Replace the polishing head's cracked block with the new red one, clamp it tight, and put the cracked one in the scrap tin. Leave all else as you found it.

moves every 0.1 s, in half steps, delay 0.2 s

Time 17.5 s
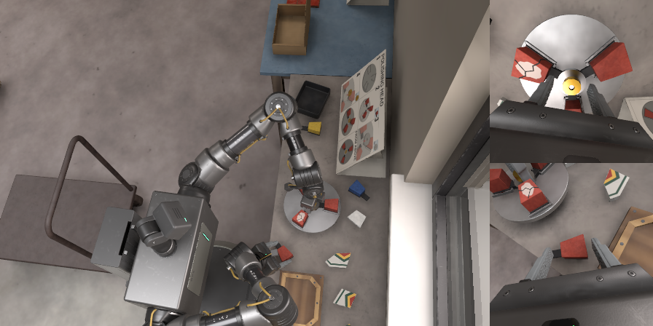C565 R476936352556572540557501418074e474851290 L505935396500600500555500583064e483838446

R547476578508468491500 L501500499500602500500
R544478573508468491500 L500500500500602500500
R532482556508476491500 L500500500500600500500e500496497
R521488536506482494500 L499500501500600500500
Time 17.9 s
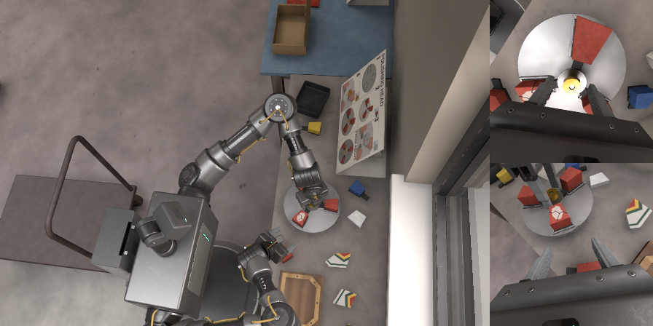C565 R483930366550568554573501432074e478861277 L505935395500600500596500527064e482836445

R512492522504490496500 L499500501500600500500
R507496513503494497500 L500500500500598500500e500494497
L500500497500584500500
R501500501 L500500500500566500500
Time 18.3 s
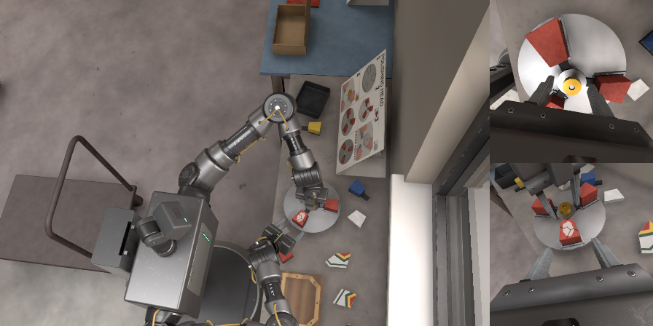C565 R487928372547564560579500439074e478865274 L505935396500600500587500450064e482835444

L500502500500542500500
L500504500500524500500
L500508500499518499500
L500510500499520499500
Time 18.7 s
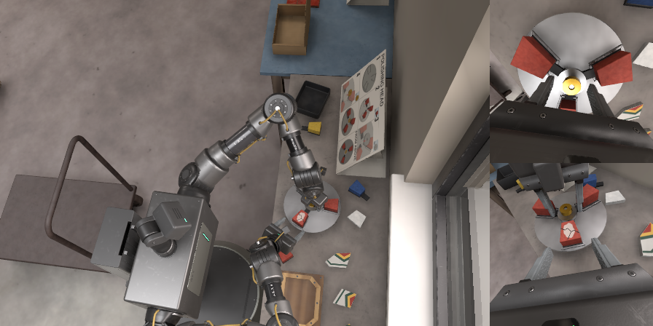C565 R487928372547564561579500439074e478866273 L505936395500600500571501429064e482835443

L499510499500518500500
L499508499500514500500
L500504500500508500500
hold
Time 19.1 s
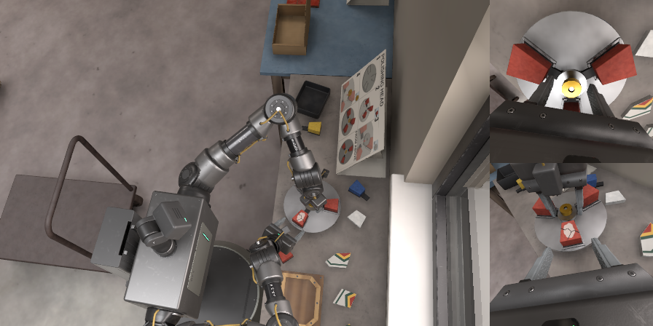C565 R487928372547564561579500439074e478866273 L505938395500600500561500421064e483835443

hold
hold
R504510510
R510520518
R516528524499500501500
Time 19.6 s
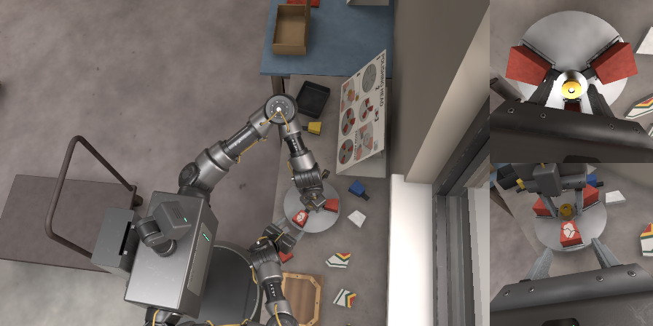C565 R487928372547564561579500439074e478866274 L505938396500600500560500420064e483835443

R518528525
R517526522
R515520519 L499500499
R509512511
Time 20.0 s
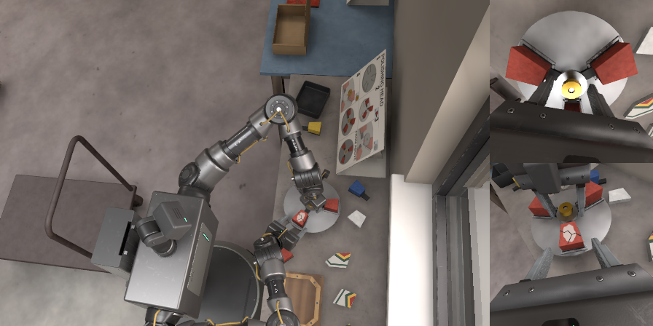C565 R490934377547565560579500439074e478872277 L505938396500600500560500420064e483835443

hold
hold
R500498497500500500462 L500500500500500500480
hold
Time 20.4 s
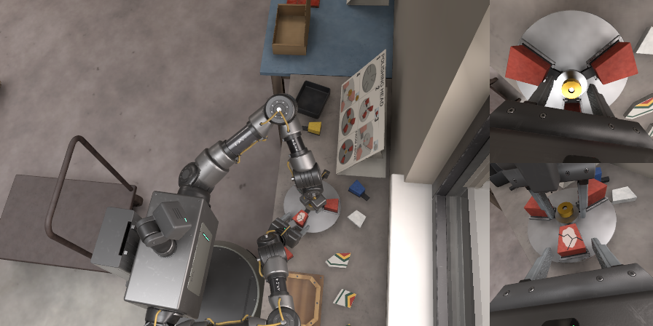C565 R492936379547565560579500439074e478874278 L505938395500600500560500420064e483835443

R500500500
hold
hold
hold
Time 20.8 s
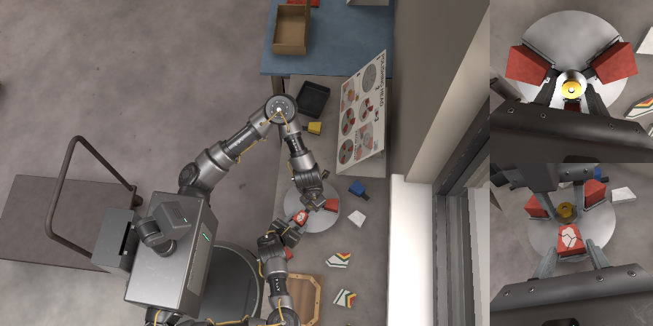C565 R492936379547565560579500439046e478873278 L505938396500600500560500420053e483836443

hold
hold
R500494503493500507500 L500496500
R500490503485500513500 L500492500
R499490499486500512500
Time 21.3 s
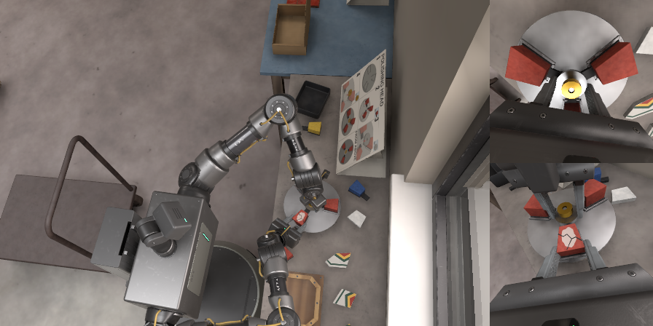C565 R492936379546566559579500439046e478872279 L505938395500600500560500420053e483835443

R493494493493500504500
R487498485
R484496479
R484486479e500480486
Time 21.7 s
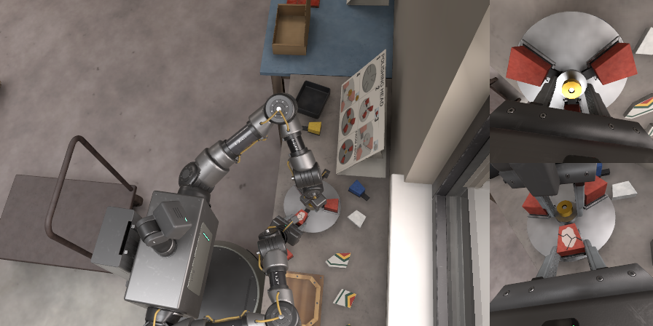C565 R491935378542572555579500439046e478868281 L505937396500600500560500420053e483835443

R488476483501498499500
R503480486503494497500
R517488483504488498500
R536492477506480497500
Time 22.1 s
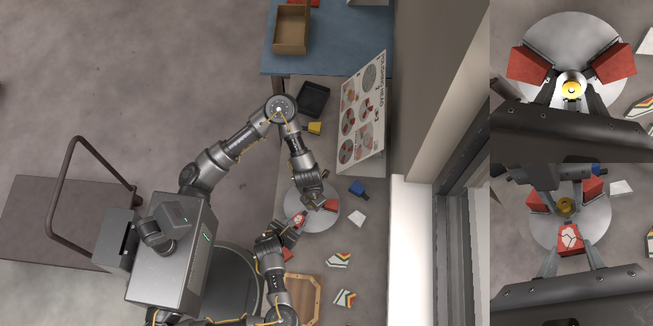C565 R489931374541571557581500441046e478865278 L505937396500600500560500420053e483835443

R549494472507472498500
R557498475507466498500
R562500482508464497500
R564504494508466494500
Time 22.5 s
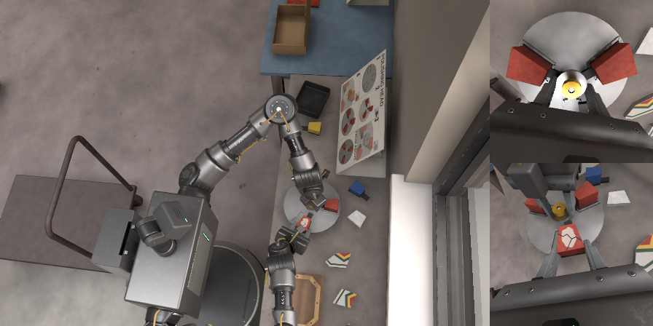C565 R500931369529569567591501459046e478870263 L505937396500600500560500420053e483835443

R560510504507468496500
R541518509506478497500
R523524505504488498500
R507522501501496499500
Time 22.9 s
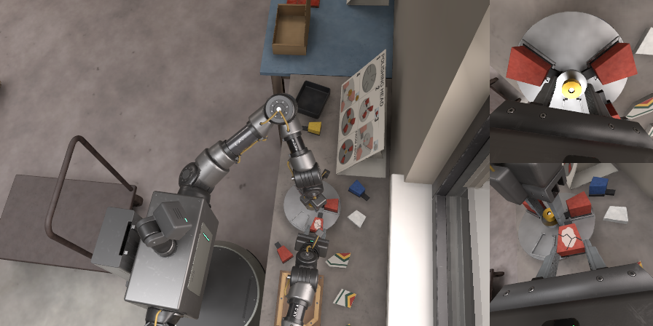C565 R510934370517565574597501477046e478875260 L505937396500600500560500420053e483835443

R501514499500498500518
R497506500500500500500
hold
hold
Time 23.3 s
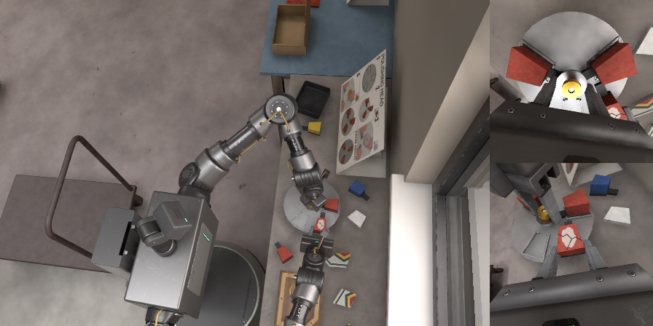C565 R511936370516565575598501478048e478877261 L505937396500600500560500420053e483835443

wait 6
R499498499
hold
hold
hold
R497482492
R494466483500498500510
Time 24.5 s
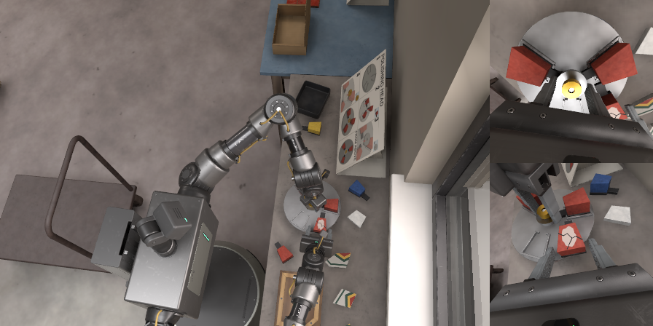C565 R511937370516565574598501478064e478877261 L505937396500600500560500420053e483835443

R488452469500494500500
R478454462500488500500
R467472457500476500500
R457500459500466500500
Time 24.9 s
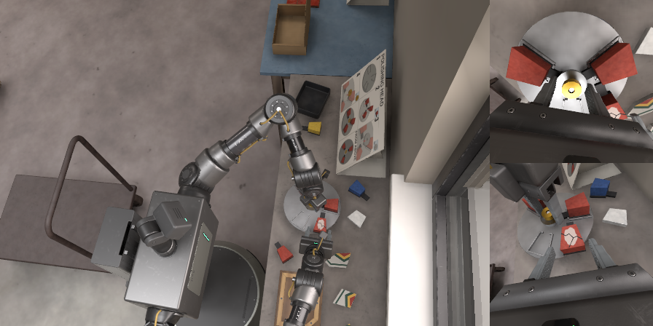C565 R509930366515565575598500481074e477872255 L505937396500600500560500420053e483835443

R454518456501462501500e492500465
R452522457501462501500e495498470
R452520457500462500500 Le500504503
R452520457500462500500
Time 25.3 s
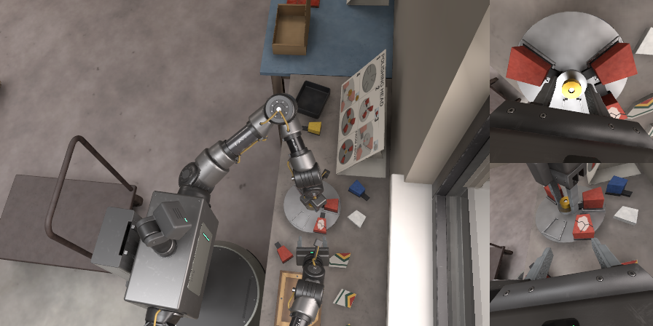C565 R501930357497565576600501503074e476870248 L505937396500600500560500420053e483835443

R452520457500460500500
R454520456500462500500
R455520457500464500500
R458518460501466501500
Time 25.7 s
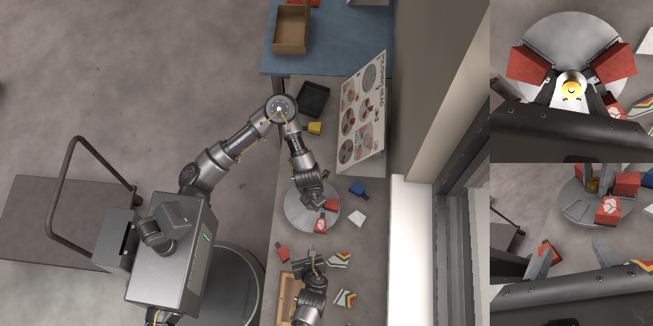C565 R491934349477564573595500530074e475870244 L505937396500600500560500420053e483836444

R468514470501472501500
R477510478500482500500
R484506485497488500500
R490504490500492500500
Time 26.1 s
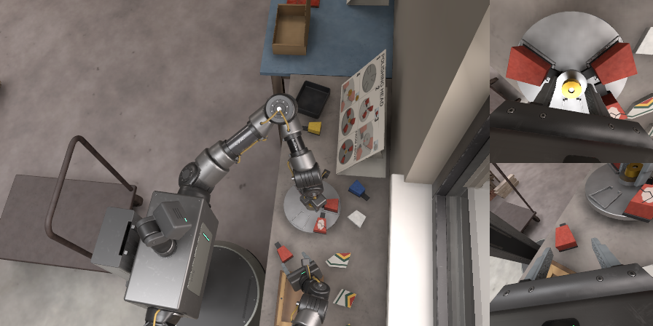C565 R484937342462564567587500550074e475869244 L505937396500600500560500420053e483836444

R496502496500496500500
hold
hold
R497498500
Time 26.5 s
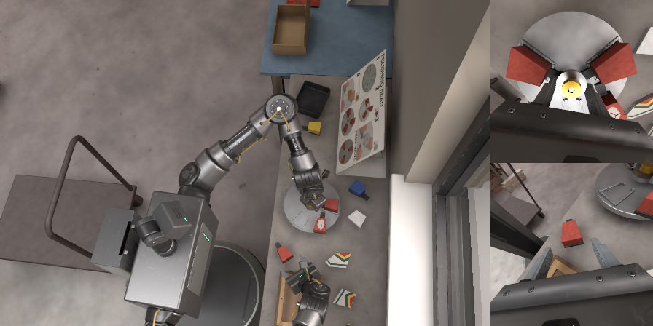C565 R482938340459564565584500554074e475868244 L505937396500600500560500420053e483836444

hold
R496504504
R492514511
R486522520
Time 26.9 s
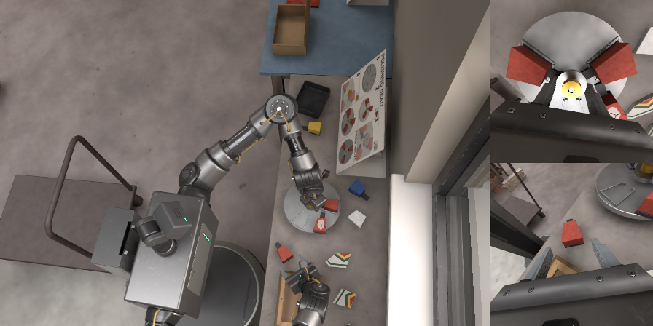C565 R482938340459564565584500554074e475868244 L505937396500600500560500420053e483836444

R485528524
R484528526
R486524523
R489514514
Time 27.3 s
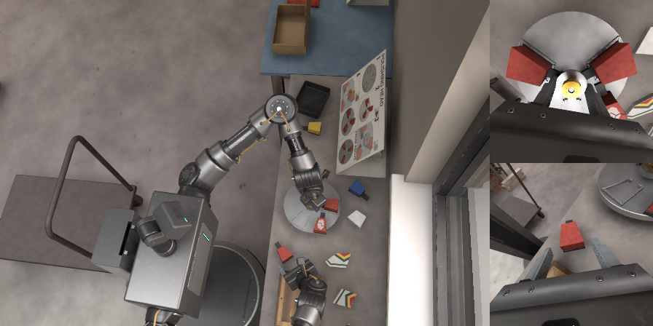C565 R479944346458564565584500554074e476873248 L505937396500600500560500420053e483836444

R493506507
hold
hold
R500498500500498500462
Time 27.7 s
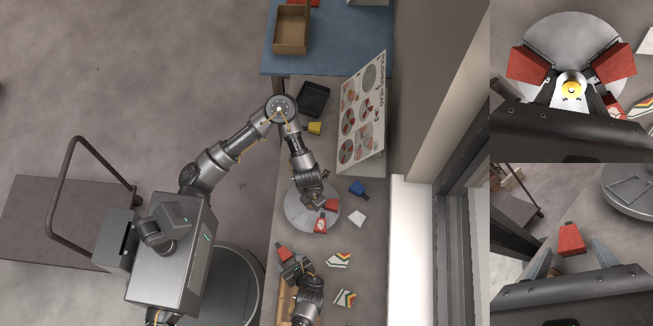C565 R478946347459564565584500554074e476874249 L505937396500600500560500420053e483836444

hold
hold
R499500499
hold
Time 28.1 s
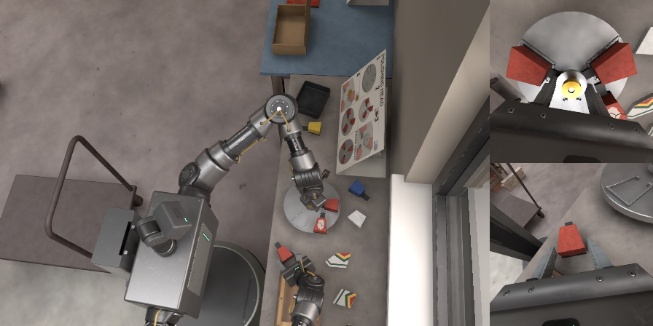C565 R478946347458564564584500554047e476874250 L505937396500600500560500420053e483836444

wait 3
R499482499
R499462499500502500500
R500440506500512497500
R500434511498522496500
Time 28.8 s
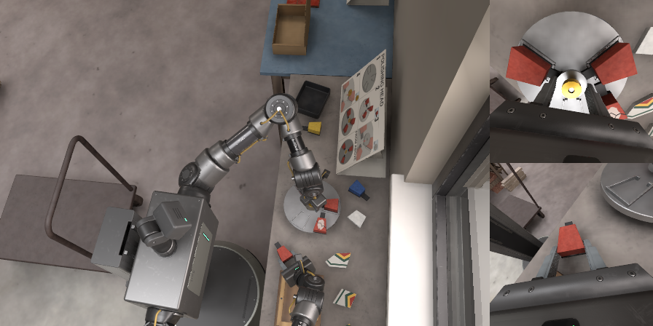C565 R478944347458564564584501554046e476872249 L505937396500600500560500420053e483836444

R500442517498530496500
R500460520497534497500
R501476523497538497500
R501486523498538496500
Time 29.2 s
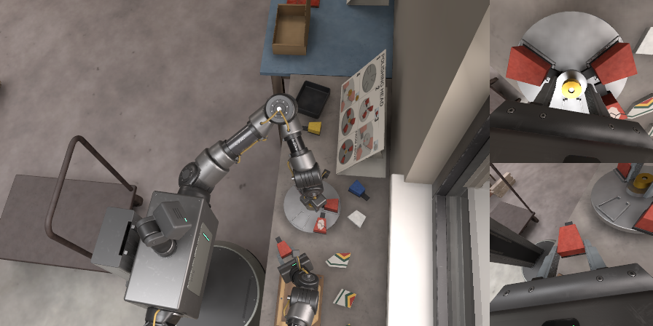C565 R478932350473567570593499537046e475867244 L505937396500600500560500420053e483836444

R502490521498538496500e500494500
R505492524498540496500
R506492525496540496500
R506494528496538496500
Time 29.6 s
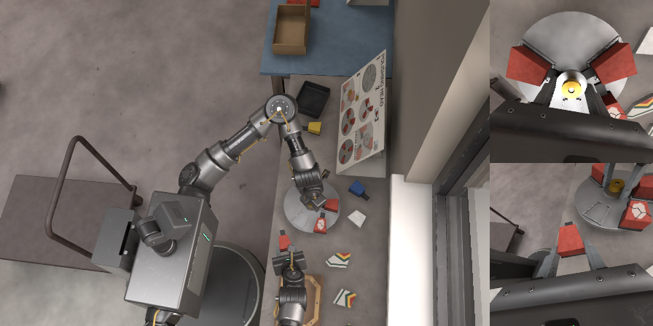C565 R479929355492568573599497513046e475866244 L505937396500600500560500420053e483836444

R509494528497538494500
R511496529497538494500
R511496532496538496500
R512498534496538496500
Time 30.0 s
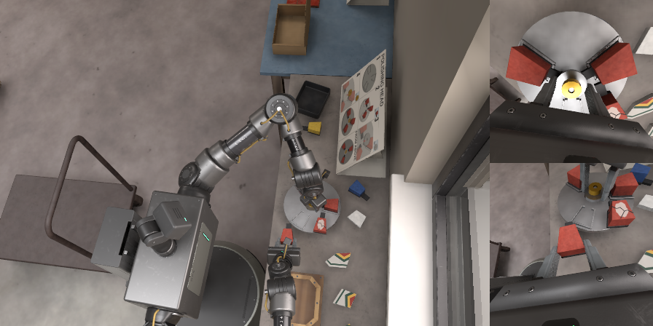C565 R481929360515570570599494485046e477864253 L505937396500600500560500420053e483836444

R514498535497538494500
R515498534497540494500e498458600
R516502535496538496500e493460609
R516506538496534496500
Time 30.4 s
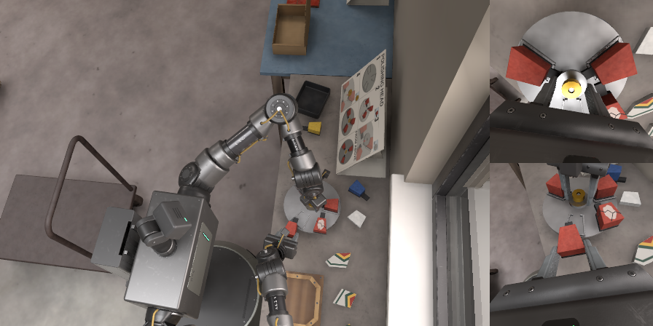C565 R484928367535571561591491460046e478858270 L505937396500600500560500420053e483836444

R518510536497524497500
R519514529499514499500
R513510515
hold
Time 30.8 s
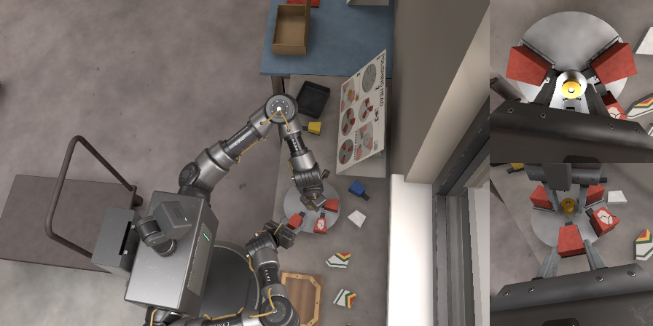C565 R488930375548572551580487442046e476855287 L505937396500600500560500420053e483836444

hold
hold
hold
R500506500499500499500
R500512503
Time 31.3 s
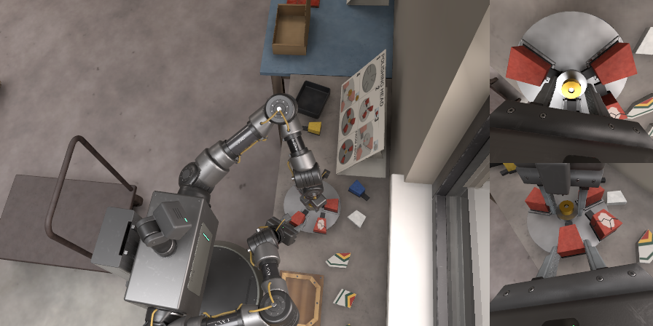C565 R489931376548572550580488441046e476856288 L505937396500600500560500420053e483836444

R497510503
R496504502503502500500
R499504499510502510500
R503506497516502521500
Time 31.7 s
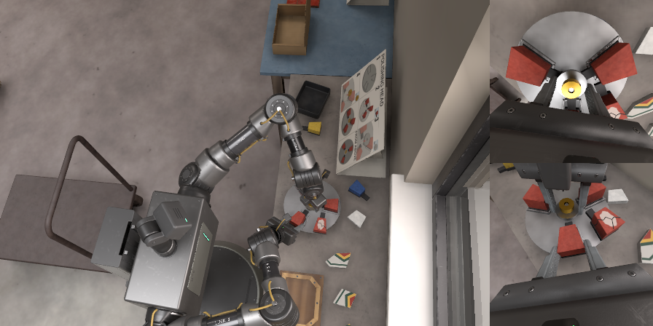C565 R489933377549571550579488440046e476858289 L505937396500600500560500420053e483836444

R503504497515500519500
hold
hold
hold
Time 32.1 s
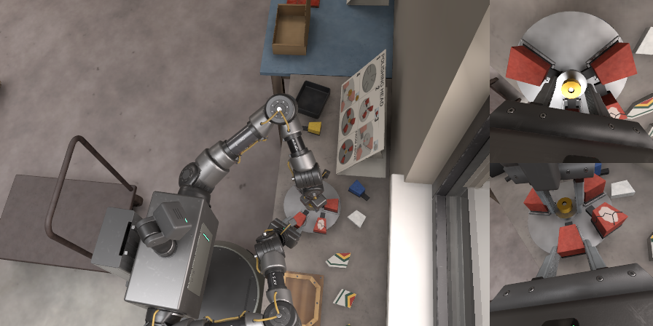C565 R490934376542571556579501439046e478863281 L505937396500600500560500420053e483836444

R502500504499500499500
R504502507
R509502511501500499500
R509502511
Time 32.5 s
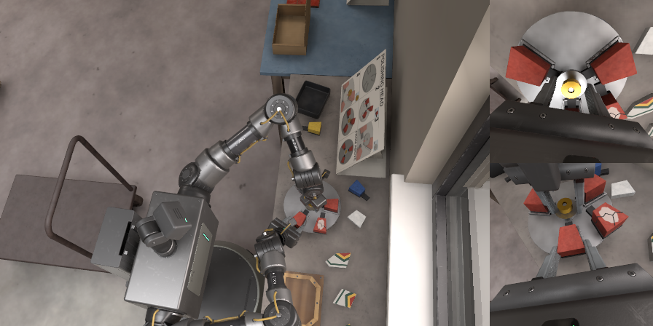C565 R490934377543571555579500439046e478862282 L505937396500600500560500420053e483836444

R507502510
R506502508501500499500
R503504506504500496500
R500506500506500494500
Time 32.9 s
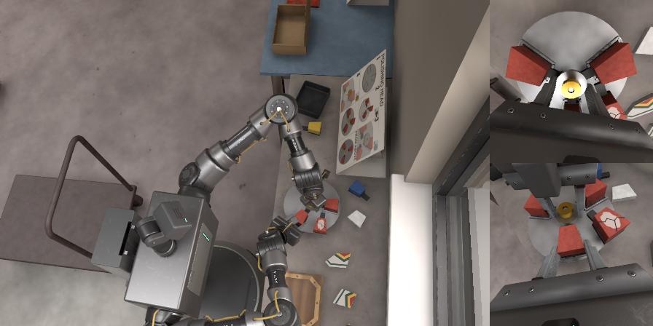C565 R492934379544570557579500439046e478864283 L505937396500600500560500420053e483836444

R499506499508500494500
R499506499508500494500
hold
R499502501501502499500
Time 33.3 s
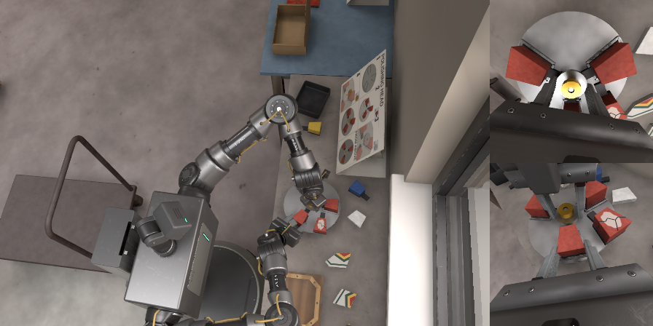C565 R492936379547564561579500439046e478868280 L505937396500600500560500420053e483836444

hold
hold
L497498500
R499502501501500499518 L497500500500500500510
L499502499
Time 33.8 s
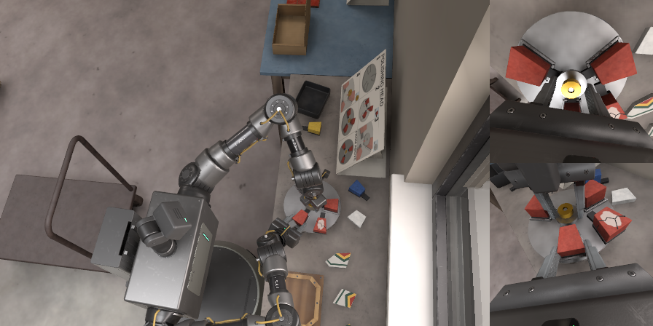C565 R492936379547564560579500439046e478868280 L505937396500600500560500420053e483836444

L500502500
hold
hold
R498494496 L500496500500496500500
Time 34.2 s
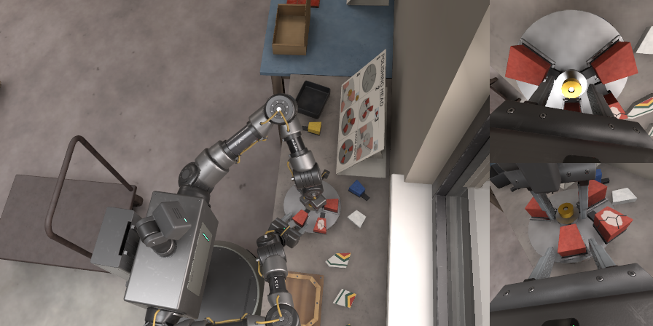C565 R492936379547564561579500439064e478869280 L505938396500600500560500420063e483836444

R496490493 L500494500500492500500
R493484490 L500490500500486500500
R490480487 L499488499500484500500
R487472485 L499488499500484500500
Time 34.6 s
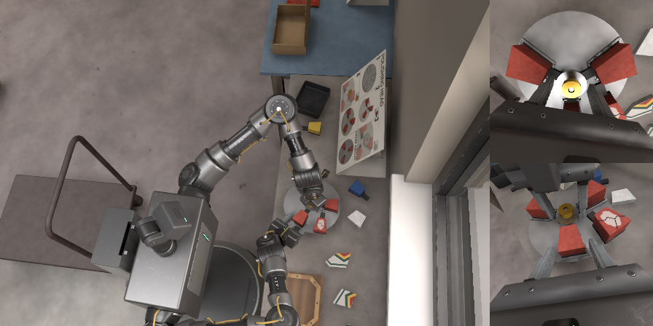C565 R491935378547564561579500439064e478868279 L505937396500600500563500423063e483836444

R485466481 L497492500500484500482
R484462479 L500496500500470500500
R481460476 L500498500500450500500
R481458476 L500498500500426500500
